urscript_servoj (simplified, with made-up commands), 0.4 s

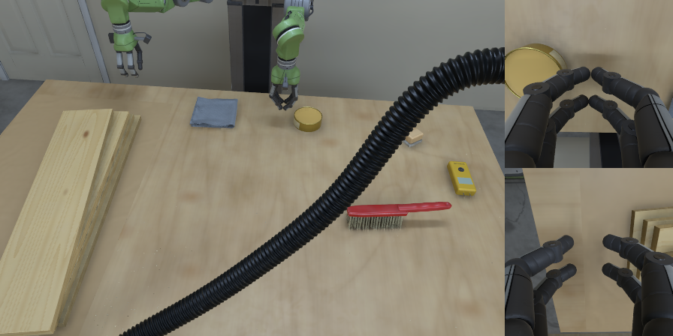R joints 21 14 80 19 121 147 98, 551 -381 1014, 0 0 -100, 100 1 0, 31, tips 19 -23 147, 18 23 147, -18 23 146, -18 -23 147. L joints -4 20 66 20 49 -134 143, 613 160 958, 0 0 -100, 0 -100 0, 0, tips 19 10 147, 18 -7 147, -18 -7 147, -18 8 147. Torso joints 713. Camera 1725 173 1784, -69 -8 -72, -11 99 0
right: servoj([0.3751, 0.2407, 1.3960, 0.3278, 2.1076, 2.5670, 1.7191])
right: rq_move(193)
right: set_thumb([0.019, -0.023, 0.147])
right: set_index([0.018, 0.023, 0.147])
right: set_middle([-0.018, 0.023, 0.146])
right: set_ring([-0.018, -0.023, 0.147])
left: servoj([-0.0707, 0.3464, 1.1444, 0.3516, 0.8620, -2.3332, 2.5038])
left: rq_move(255)
left: set_thumb([0.019, 0.010, 0.147])
left: set_index([0.018, -0.007, 0.147])
left: set_middle([-0.018, -0.007, 0.147])
left: set_ring([-0.018, 0.008, 0.147])
set_torso([0.713])

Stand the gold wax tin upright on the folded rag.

right: servoj([0.3758, 0.2422, 1.3946, 0.3275, 2.1081, 2.5665, 1.7188])
right: set_index([0.018, 0.023, 0.146])
right: set_middle([-0.018, 0.023, 0.147])
left: servoj([-0.0457, 0.3284, 1.1524, 0.3608, 0.8610, -2.3318, 2.4779])
left: rq_move(145)
left: set_thumb([0.019, 0.038, 0.146])
left: set_index([0.018, -0.038, 0.146])
left: set_middle([-0.018, -0.038, 0.147])
left: set_ring([-0.018, 0.038, 0.147])
